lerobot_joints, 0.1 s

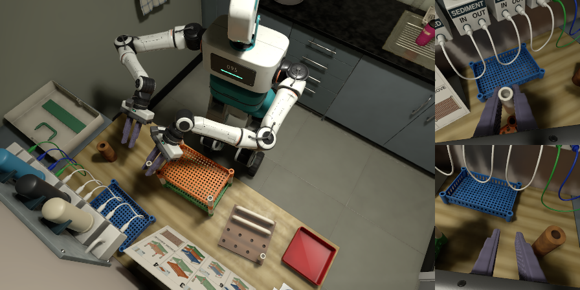R joints 77 58 -71 119 -132 79 62, 575 -261 187, 70 -4 -71, -4 -100 1, 28. L joints 80 2 -62 75 -135 78 36, 648 -92 241, 63 -32 -71, -45 -89 0, 19. Torso joints 347. Base. Camera 862 312 1163, -42 -22 -88, -48 88 1
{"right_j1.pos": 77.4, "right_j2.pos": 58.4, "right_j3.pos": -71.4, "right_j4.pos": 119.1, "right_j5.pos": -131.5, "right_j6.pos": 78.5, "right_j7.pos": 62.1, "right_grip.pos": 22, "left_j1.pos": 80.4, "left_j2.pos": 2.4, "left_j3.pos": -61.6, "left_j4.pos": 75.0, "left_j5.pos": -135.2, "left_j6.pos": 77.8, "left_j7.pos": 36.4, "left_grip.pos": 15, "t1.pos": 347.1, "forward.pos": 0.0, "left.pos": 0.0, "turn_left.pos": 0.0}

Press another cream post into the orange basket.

{"right_j1.pos": 77.4, "right_j2.pos": 58.5, "right_j3.pos": -71.4, "right_j4.pos": 119.1, "right_j5.pos": -131.5, "right_j6.pos": 78.5, "right_j7.pos": 62.1, "right_grip.pos": 22, "left_j1.pos": 80.2, "left_j2.pos": 2.4, "left_j3.pos": -61.7, "left_j4.pos": 75.0, "left_j5.pos": -135.2, "left_j6.pos": 77.5, "left_j7.pos": 36.2, "left_grip.pos": 0, "t1.pos": 347.2, "forward.pos": -0.1, "left.pos": 0.0, "turn_left.pos": 0.0}
